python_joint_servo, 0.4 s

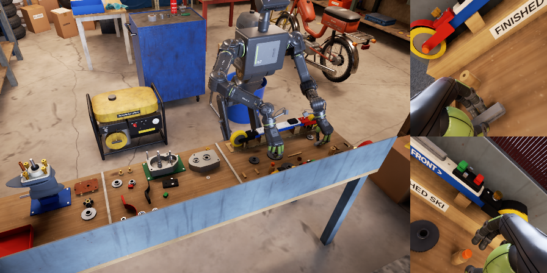R joints 81 40 -93 76 57 -52 49, 644 -240 126, 0 0 -100, 100 -2 0, 32, tips 15 23 125, 24 71 125, 6 70 126, -9 40 66, -21 39 59. L joints 31 13 -33 86 3 -77 41, 571 133 28, 0 0 -100, -99 -15 0, 11, tips 15 -34 124, 24 -60 125, 6 -60 125, -10 -43 56, -22 -42 51. Torso joints 443. Base. Camera 1489 -961 1089, -71 29 -64, 37 93 1
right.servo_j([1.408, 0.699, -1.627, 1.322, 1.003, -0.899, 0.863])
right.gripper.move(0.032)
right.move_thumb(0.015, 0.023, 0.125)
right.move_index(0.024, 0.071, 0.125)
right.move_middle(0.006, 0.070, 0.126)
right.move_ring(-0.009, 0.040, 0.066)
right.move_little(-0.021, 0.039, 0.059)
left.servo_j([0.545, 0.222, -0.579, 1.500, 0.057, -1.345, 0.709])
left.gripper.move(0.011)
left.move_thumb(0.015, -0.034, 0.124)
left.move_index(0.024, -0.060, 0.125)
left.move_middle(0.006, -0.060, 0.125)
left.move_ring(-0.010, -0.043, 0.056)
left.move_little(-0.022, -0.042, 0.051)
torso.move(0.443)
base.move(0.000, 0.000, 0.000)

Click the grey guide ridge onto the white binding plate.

right.servo_j([1.408, 0.699, -1.627, 1.323, 1.003, -0.899, 0.863])
right.move_middle(0.006, 0.070, 0.125)
right.move_ring(-0.010, 0.040, 0.066)
left.servo_j([0.562, 0.229, -0.578, 1.717, 0.120, -1.532, 0.645])
left.gripper.move(0.000)
left.move_thumb(0.016, -0.052, 0.118)
left.move_index(0.022, -0.052, 0.122)
left.move_middle(0.005, -0.052, 0.122)
left.move_little(-0.021, -0.042, 0.051)
